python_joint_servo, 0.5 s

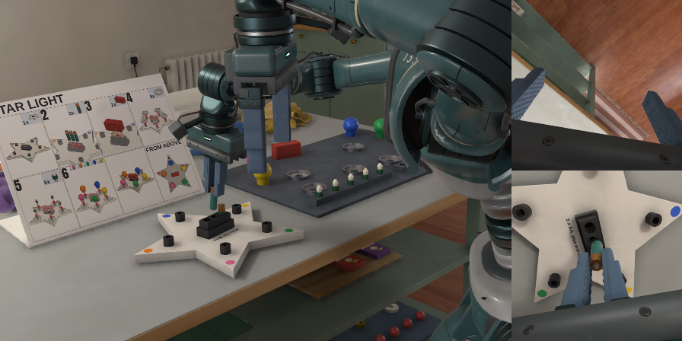R joints 75 28 -75 96 -111 99 0, 493 -105 112, 14 -7 -99, 89 -43 15, 13. L joints 10 114 23 127 -50 100 -137, 268 318 329, 0 0 -100, 0 100 0, 110. Torso joints 414. Base. Camera 71 1070 562, 26 -91 -32, -96 -26 -5
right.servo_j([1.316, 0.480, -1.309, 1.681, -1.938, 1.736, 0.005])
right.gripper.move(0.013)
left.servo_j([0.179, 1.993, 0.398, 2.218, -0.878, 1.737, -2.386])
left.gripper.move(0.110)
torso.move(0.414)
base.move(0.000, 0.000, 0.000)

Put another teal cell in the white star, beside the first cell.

right.servo_j([1.303, 0.485, -1.316, 1.684, -1.950, 1.721, 0.005])
right.gripper.move(0.000)
